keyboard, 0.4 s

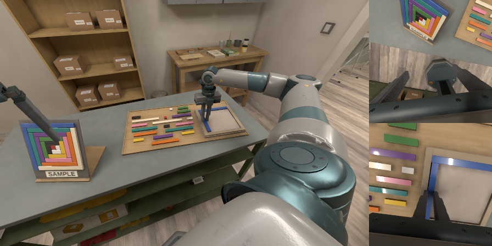R 119 535 588, 0 100 -4, 98 1 20, 17. L -376 258 176, 0 100 0, 77 0 64, 128. Base. Head -40 44. Camera 1441, 0 69 72, 100 0 0

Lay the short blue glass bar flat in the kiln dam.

R> a2 f3 s1 i2 x17
